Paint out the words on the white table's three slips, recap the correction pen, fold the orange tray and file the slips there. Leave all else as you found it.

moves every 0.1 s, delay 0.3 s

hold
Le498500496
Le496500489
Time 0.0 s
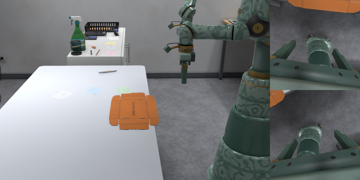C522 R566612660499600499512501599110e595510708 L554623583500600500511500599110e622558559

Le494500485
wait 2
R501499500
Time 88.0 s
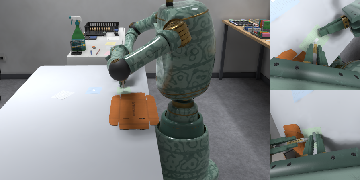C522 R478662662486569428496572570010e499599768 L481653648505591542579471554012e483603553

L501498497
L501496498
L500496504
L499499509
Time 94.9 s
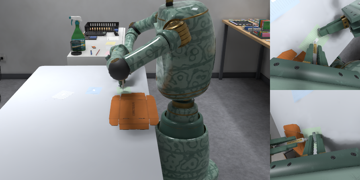C522 R478662662486568428496572570010e499599768 L480653649505591542579471554012e483602553

L501498497
L501495498
L500489502e498497502
L500484506
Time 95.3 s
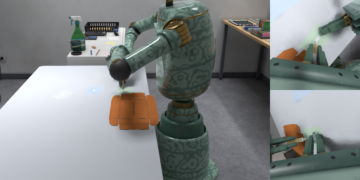C522 R478662662486568428496572570010e499599768 L481653647505591542579471554012e483602552

L500485508
L500488507
L500493504
hold
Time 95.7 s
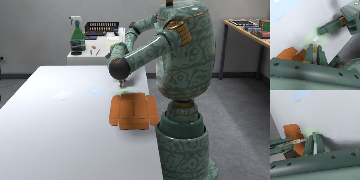C522 R478662662486568428496572570010e499599768 L481648648505591542579471554012e481600554

hold
L502506499
L504512499
L505514499
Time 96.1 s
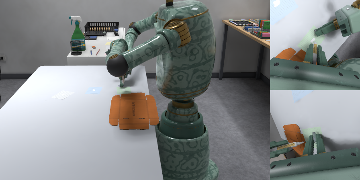C522 R478662662486568428496572570010e499599768 L481646650505591541579471554012e480598555

L505513500
L503508500
hold
L500500500
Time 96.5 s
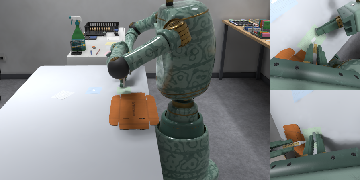C522 R478662662486568428496572570010e499599768 L482651649505591541579471554012e482602554

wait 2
L500501501
L500502501
L500502502
L500502502
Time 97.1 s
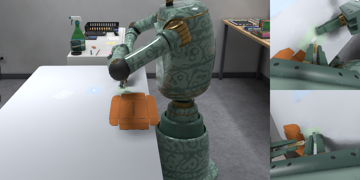C522 R478662662486568428496572570010e499599768 L483652649505591542579471554012e482603555

L500502502
L500502501
L500500499
hold
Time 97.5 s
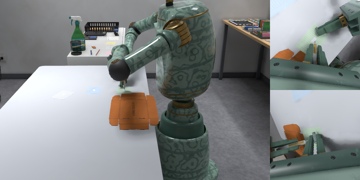C522 R478662662486568428496572570010e499599768 L482653650505591542579471554012e482604555

hold
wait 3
L501500498
L501500495
L500500494
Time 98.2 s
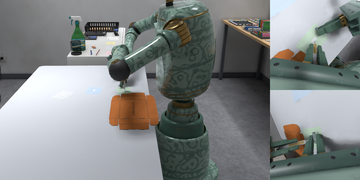C522 R478662662486568428496572570010e499599768 L482653650505591542579471554012e483604555

L500500494
L500500495
L500500495
L501498495
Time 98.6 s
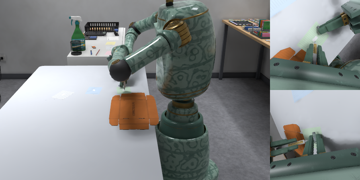C522 R478662662486568428496572570010e499599768 L482653648505591542579471554012e483603553

L501496497
L500497503
L500499509
L501500512
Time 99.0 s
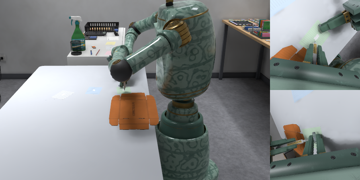C522 R478662662486568428496572570010e499599768 L483653646505591542579471554012e484602551

L501500511
L501502506
L500503500
L500502496
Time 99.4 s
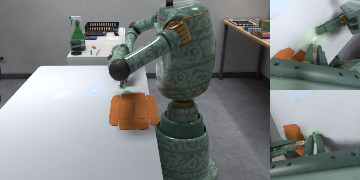C522 R478662662486568428496572570010e499599768 L483653650505591541579471554012e482603555

L501500494
L501500494
L500500494
L500500494
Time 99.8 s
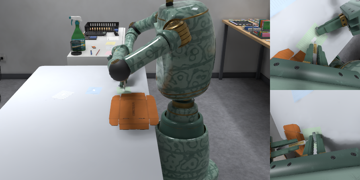C522 R478662662486568428496572570010e499599768 L483653649505591542579471554012e483603555

L500500494
L501498495
L500495498
L498489503
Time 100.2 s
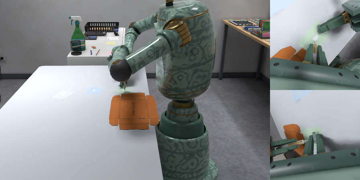C522 R478662662486568428496572570010e499599768 L483653646505591542579471554012e484603551

L496485508
L495485509
L496487508500500499500
L498492505
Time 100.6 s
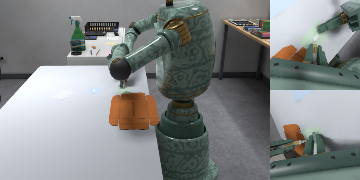C522 R478662662486569428496572570010e499599768 L482650647505591542579471554012e483601551

hold
hold
hold
R495484501501501498500 L496484501500500502500
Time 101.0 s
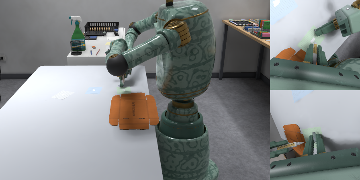C522 R478662662486568428496572570010e499599768 L481646650506591541579470554012e480598555

R487469501501502495500 L490469503499499505500
R474470503501503491500 L480470507497498510500
R462479505501505487500 L471480511497498515500
R454483507502507485500 L465484513497497517500
R454484507502507484500 L464483513497497517500
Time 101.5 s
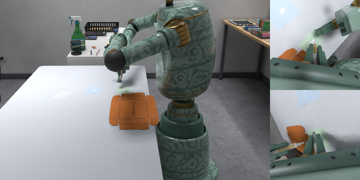C522 R473653663489570430503571571010e495590768 L476636651498592540580478556012e477590557

R456484506501507485500 L465482513496497518500
R456483506501508485500 L466483513496497518500
R455483506502508484500 L466483512497497517500
R455483506502507484500 L466482512497497517500
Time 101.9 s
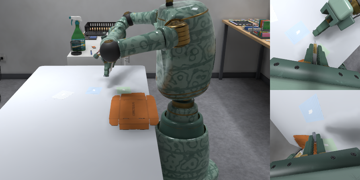C522 R452646667499573432526566571010e487581763 L461629657473590534580502560012e472583566

R456484506501507485500 L466482512497497518500
R456483506501507486500e480503470 L467482512497497518500
R455483506502507485500e480509463 L467481512496497517500
R458485506502507486500e481511459 L468483512496497516500
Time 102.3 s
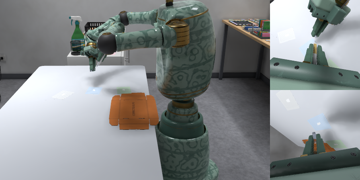C522 R433639670510574433548555568010e479580753 L445622663449581528574525562012e469578575

R475491504501505491500e487507471 L476493509498498511500
R493498501 L487504504500500504500
L491509503
L492509502
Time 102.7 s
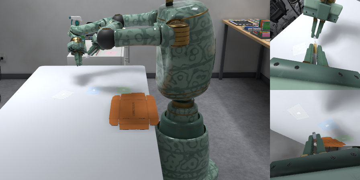C522 R416632672519572433563543564010e472583739 L432616668431569522564543564012e468576583

L495506502
R500500501
hold
hold
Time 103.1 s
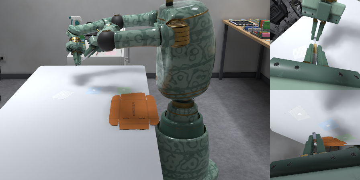C522 R416632672518572433564543564010e472583738 L428619669431569523564543563012e468579584

hold
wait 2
L502499500
hold
hold
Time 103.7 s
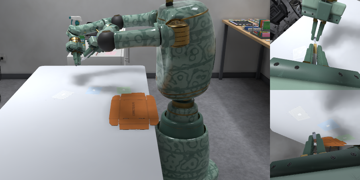C522 R416632672518572433564543564010e472583738 L428619669431569523564543563012e468579584

hold
L498502500
L496504500
L495506501
L494506502
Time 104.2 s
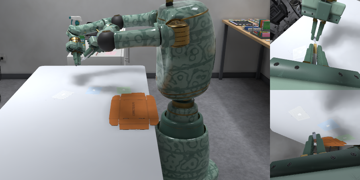C522 R416632672518572433564543564010e472583738 L429619669431569523564543563012e468579584

L495505502
L496504502
L498503502
L499502501
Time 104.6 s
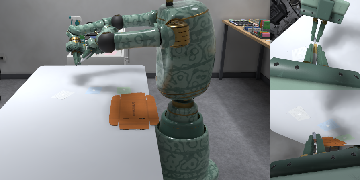C522 R416632672518572433564543564010e472583738 L426622670431569523564543563012e468581585

L499502501
L499502501
hold
L499499499
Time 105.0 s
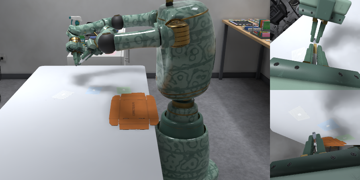C522 R416633672518572433564543564010e472583738 L425624670431569523564543563012e468582586

L498498497
L497498497
L498500499
L501501501
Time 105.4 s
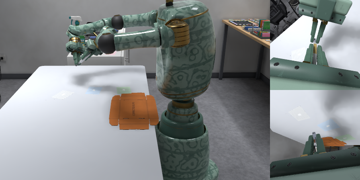C522 R416632672518572433564543564010e472583738 L424623670431569523565543563012e468582585

L503502502
L504502503
L502501501
L500499499
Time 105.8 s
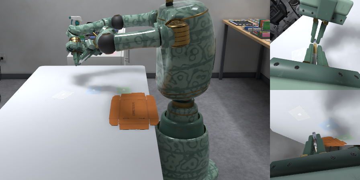C522 R416633672518572433564543564010e472583738 L424624670431569523564543564012e468582586

L499500499
L499501500
hold
L500500500
